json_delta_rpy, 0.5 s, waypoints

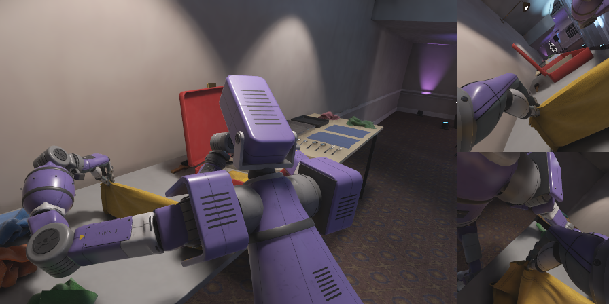R 281 78 142, -9 15 -98, -52 84 18, 0, tips 12 38 125, 22 50 125, 3 53 126, -13 49 122. L 592 271 141, 26 -42 -87, -46 74 -49, 0, tips 17 -40 125, 22 -53 127, 6 -49 125, -12 -47 122. Base. Camera -446 494 604, 79 -53 -31, -53 -84 9

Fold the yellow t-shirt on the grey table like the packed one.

{"right": {"position": {"x": -22.7, "y": 36.6, "z": -45.8}, "rotation": {"roll": -5.6, "pitch": -3.8, "yaw": 0.3}, "thumb": {"thumb_x": 10.1, "thumb_y": 49.6, "thumb_z": -31.3}, "index": {"index_x": -3.9, "index_y": -27.1, "index_z": -15.0}, "middle": {"middle_x": 2.0, "middle_y": -15.8, "middle_z": -8.7}, "ring": {"ring_x": 0.5, "ring_y": -1.3, "ring_z": 0.0}}, "left": {"position": {"x": -22.1, "y": 37.2, "z": -46.5}, "rotation": {"roll": 1.2, "pitch": 1.1, "yaw": 0.0}, "thumb": {"thumb_x": 5.9, "thumb_y": -48.0, "thumb_z": -30.6}, "index": {"index_x": -4.7, "index_y": 31.7, "index_z": -17.2}, "middle": {"middle_x": -0.7, "middle_y": 13.0, "middle_z": -7.8}, "ring": {"ring_x": 0.0, "ring_y": -0.7, "ring_z": 0.0}}, "base": {"forward": -0.1, "left": -0.2, "turn_left": 0.0}}
